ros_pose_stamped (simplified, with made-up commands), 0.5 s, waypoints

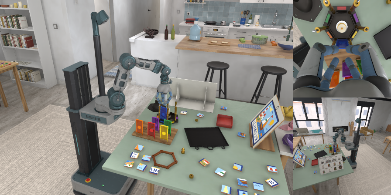R 492 173 991, 0 0 -100, 52 -86 0, 33, tips 0 -26 158, 27 0 158, 0 26 157, -26 0 158. Base. Camera 950 -1283 1801, -34 82 -45, 92 38 0
pose: {position: {x: 0.4921, y: 0.1735, z: 0.9906}, orientation: {x: -0.963, y: -0.268, z: -0.002, w: 0.001}}
gripper: {position: 0.0335}
thumb: {thumb_x: 0.0000, thumb_y: -0.0260, thumb_z: 0.1576}
index: {index_x: 0.0268, index_y: 0.0000, index_z: 0.1576}
middle: {middle_x: 0.0000, middle_y: 0.0264, middle_z: 0.1575}
ring: {ring_x: -0.0264, ring_y: 0.0000, ring_z: 0.1577}
base: {forward: 0.0000, left: 0.0000, turn_left: 0.000}

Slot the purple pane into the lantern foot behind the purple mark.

pose: {position: {x: 0.4874, y: 0.0982, z: 1.0142}, orientation: {x: -0.946, y: -0.324, z: -0.001, w: -0.002}}
gripper: {position: 0.0272}
thumb: {thumb_x: 0.0000, thumb_y: -0.0232, thumb_z: 0.1576}
index: {index_x: 0.0231, index_y: 0.0000, index_z: 0.1572}
middle: {middle_x: 0.0000, middle_y: 0.0233, middle_z: 0.1571}
ring: {ring_x: -0.0229, ring_y: 0.0000, ring_z: 0.1573}
base: {forward: 0.0001, left: 0.0000, turn_left: -0.001}
